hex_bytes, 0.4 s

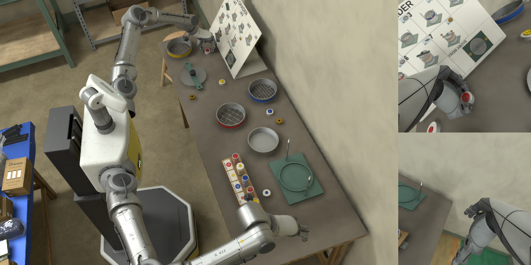R 146 1294 488, 0 100 0, 99 0 10, 104, tips 9 -10 133, 25 112 135, 7 113 135, -11 113 131. L -114 1581 1681, 0 100 0, -100 0 -6, 24, tips 15 -30 134, 27 -71 135, 7 -70 135, -11 -44 64. Base. Camera 1597, -8 81 58, 99 10 0

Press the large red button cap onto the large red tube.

8008008008008008000008008008008008008008008008008008008008397EC650800800800EA08008008008008008008008008007FF7F47E7800800800
